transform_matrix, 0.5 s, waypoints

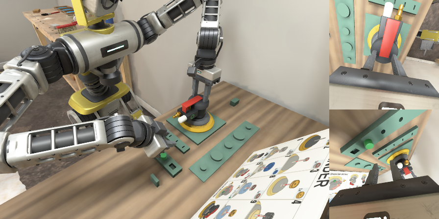R 408 -73 866, 11 72 -68, -90 36 24, 32. L 395 137 914, 0 0 -100, -98 20 0, 42. Base. Camera 639 -371 1289, -50 60 -63, 78 63 -1
right matrix: -0.421 -0.901 0.106 0.408 -0.588 0.359 0.725 -0.073 -0.691 0.243 -0.681 0.866; gripper: 0.032
left matrix: -0.196 -0.981 0.001 0.395 -0.981 0.196 -0.001 0.137 0.001 -0.001 -1.000 0.914; gripper: 0.042
base: 0.000 0.000 0.000

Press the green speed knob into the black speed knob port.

right matrix: -0.303 -0.903 0.305 0.408 -0.638 0.430 0.639 -0.100 -0.708 0.000 -0.706 0.857
left matrix: -0.194 -0.981 0.003 0.395 -0.981 0.194 0.000 0.137 0.000 -0.003 -1.000 0.907
